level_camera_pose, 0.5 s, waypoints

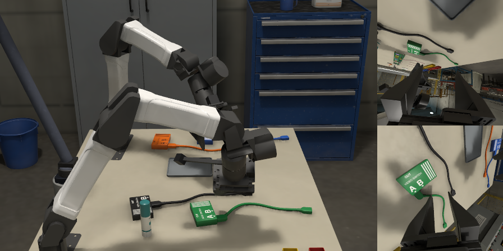R 59 667 1123, 7 82 57, 7 -57 82, 36. L 61 631 1302, 32 72 -62, 89 0 46, 75. Camera 756, -1 40 92, 100 2 0
R515667531507582557507443582036 L515658576532572438589500546075

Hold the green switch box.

R520670520504590544483457589036 L504674544511576435598500518075
